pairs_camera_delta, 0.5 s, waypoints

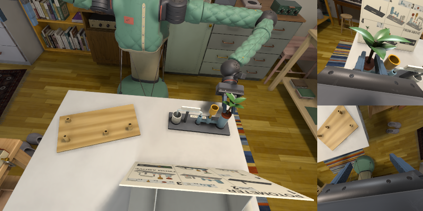R -505 -310 616, -6 63 77, -99 -14 5, 110. L 309 22 755, -15 94 -29, -99 -14 4, 26. Camera 713, 6 -63 -77

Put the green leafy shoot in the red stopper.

R: position x=+0 y=+0 z=+0 | L: position x=+8 y=-55 z=+41 rotation rx=+0.1 ry=+0.0 rz=+0.0
